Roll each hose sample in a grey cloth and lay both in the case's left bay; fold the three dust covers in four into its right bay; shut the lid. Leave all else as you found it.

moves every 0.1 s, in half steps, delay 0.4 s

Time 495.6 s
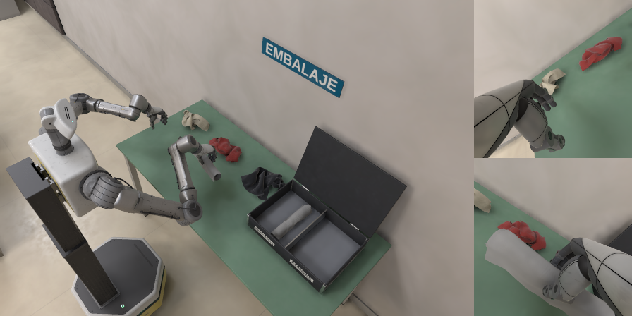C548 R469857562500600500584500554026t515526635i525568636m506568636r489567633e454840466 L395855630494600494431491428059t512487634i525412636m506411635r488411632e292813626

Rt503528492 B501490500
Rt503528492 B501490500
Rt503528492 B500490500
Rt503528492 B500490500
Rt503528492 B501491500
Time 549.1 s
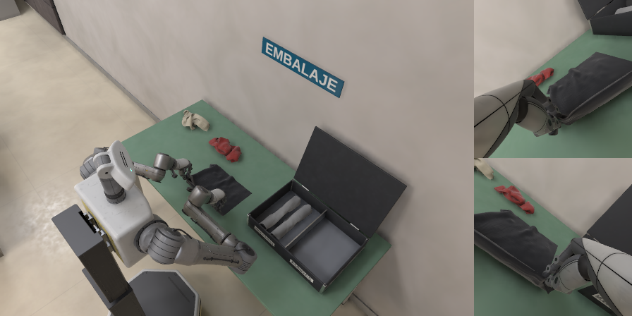C548 R482877502502600502573497568000t517542635i529552635m506554636r489551632e512846412 L439877548502600502427503432000t517458635i526444636m507442635r489448632e332841548

R478520479t504531487 L481518479t504470486
Rt504531486 L490506490t504470486
Rt504531486m499489494 Lt504470486
Rt504531486 L502500499t504470486
Rt504531486 Lt504470486
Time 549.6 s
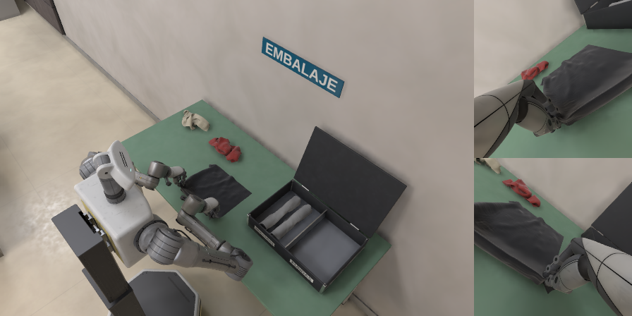C548 R474885494500600501573499568000t517543635i529552635m506554636r489551632e508850407 L431885541501600501427501432000t517458635i526444636m507442635r489448632e325843543

Rt504531486 Lt504470486
Rt504530486 Lt504470486
Rt504530486 Lt504470486
R502494499t504530486 L501494502t504470486
R511482505t504530486 L509480506t504470486
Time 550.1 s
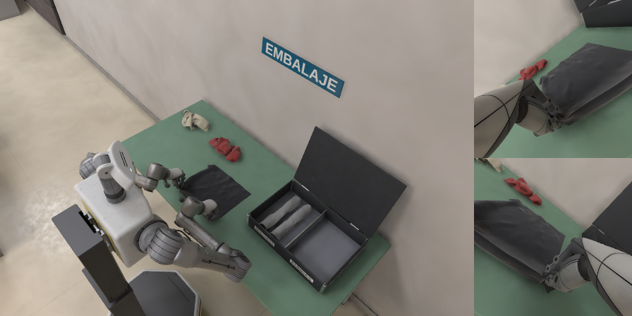C548 R473885494500600501573499568000t517543635i529552635m504554636r489551632e508850407 L431886541501600501427501432000t517458635i526444636m507442635r489448632e325843543

R518470512t504530486 L515468511501500502500t504470486
R519466513t504530486 L516464513t504470486
R520466515t504530486m502489495 L519464513t504470486
R524468517499498498500t504530486 L524468517t504470486
R527472520t504530486e520476518 L527472520t504470486
R528474522t504530486i492485493e519476516 L526474523t504470486
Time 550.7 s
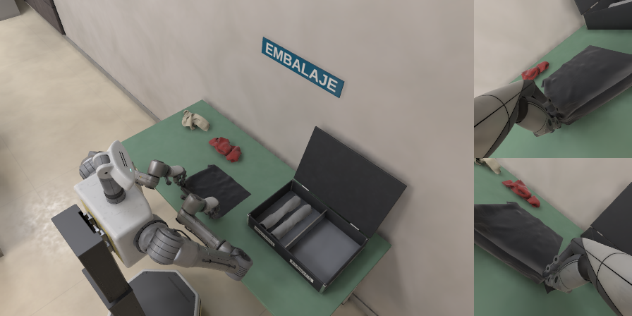C548 R477880497500600501574500568000t517543635i529552635m504554636r489551631e510848409 L433880543500600501427501432000t517458635i526444636m507442635r489448632e329841546

R528474522t504531486e516478516 L527474525500500500500t504470486
R528474522t504530486e513480515 L528474522t504470486
R529476524t504530486i496480491e513482515 L528476522t504470486
R530486525t504530486e512482514 L530484525t504470486
R531494527t504530486e510484510 L532492529t504470486
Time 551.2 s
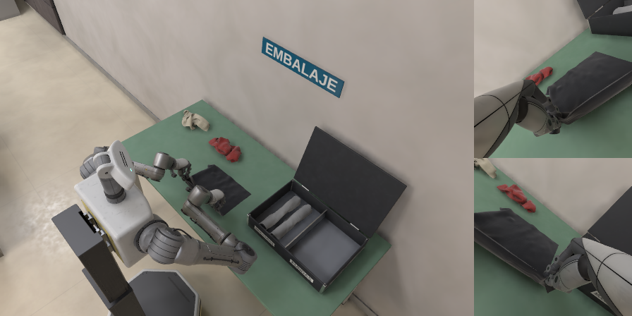C548 R484873503501600500573500568000t517544635i524555636m507554637r489551632e514842414 L440873550500600501427501432000t517458635i526444636m507442635r489448632e336838552

R533496526t504530486e509486509 L534496527t504470486
R533496526t504530486m499489494e510486510 L533496526t504470486
R534494527t504530486i493481492e508484511 L533494526t504470486
R532498529t504530486e505486511 L531496527t504470486
R531508527t504530486e504490509 L532506529t504470486
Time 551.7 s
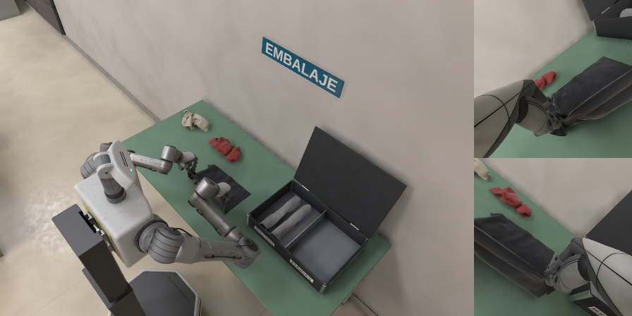C548 R492869511501600500573500568000t517544635i527555636m507554637r489551632e517838418 L449870558500600501427500432000t517458635i526444636m507442635r489448632e344836556

R531514527t504530486i493483492e503494510 L532516529t504470486
R534518527t504530486e501496509 L532518529t504470486
R534518527t504530486e500496510 L531518527t504470486
R533518526t504530486e499496513 L533518526t504470486
R530518525t504530487e498496514 L532518524t504470486
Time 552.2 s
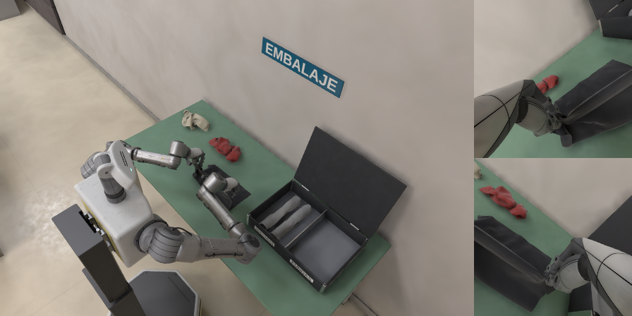C548 R502871519501600500573500568000t517544635i528554636m507554637r489551632e518834421 L458871566500600500427500432000t517458635i526444636m507442635r489448632e352835558

R526522523t504530487e496498512 L526522523t504470486
R524526520t504530487 L523526523t504470486
R523528518t504530486 L522528521t504470486
R523528518t504530486i493481491 L523528518t504470486
R523528518t504529486 L523528518t504470486
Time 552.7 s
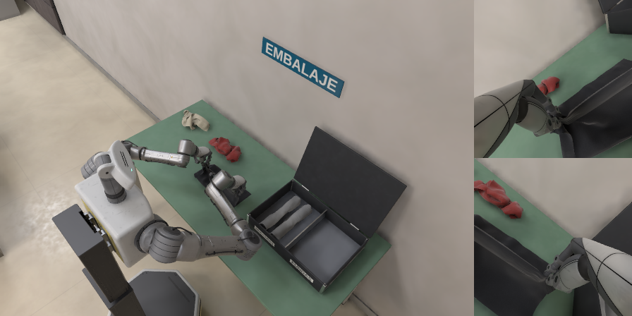C548 R511877527500600500573500568000t517545635i527555636m507555637r489551632e518833424 L467877574500600500427500432000t517458635i526444636m507442635r489448632e360836558

R521528519t504529486 L520528518t504470486
R519530516t504529486 L518528515t504470486
R515534511t504530486 L515532511t504470486
R513534511t504530486 L514532512t504470486
R511528509t504530486 L511528509t504470486e519502496
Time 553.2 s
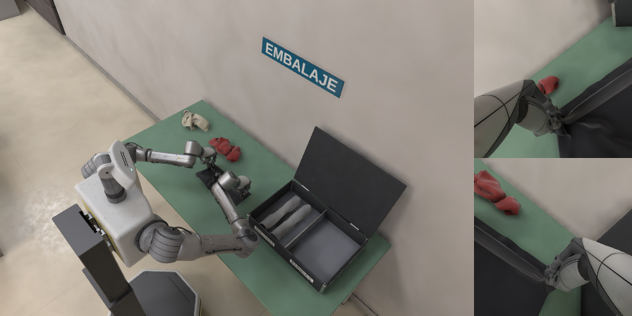C548 R517886533500600500573500569000t518545635i527555636m507555637r489551632e516835428 L473886580500600500427500432000t517458635i526444636m507442635r489448632e366839556

R507514503t504530486 L506514505t504470486
R502504499t504530486 L500504500t504470486
Rt504530486 Lt504470486
Rt504530486 Lt504470486
Rt504530486 Lt504470486
